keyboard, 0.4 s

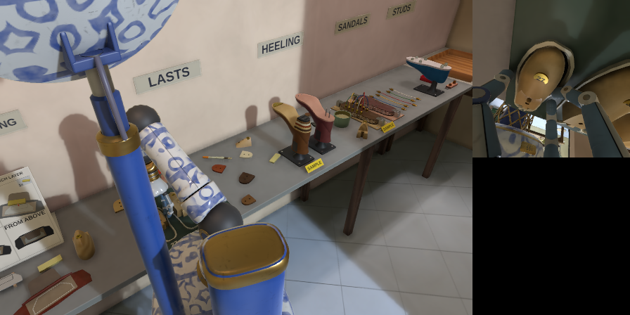R -316 890 855, 20 93 -31, 84 0 55, 50, tips 0 -72 145, 9 4 143, -14 9 147. Base. Camera 922, -3 59 80, 100 5 0

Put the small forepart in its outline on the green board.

> d1 r18 z12 index -2 6 1
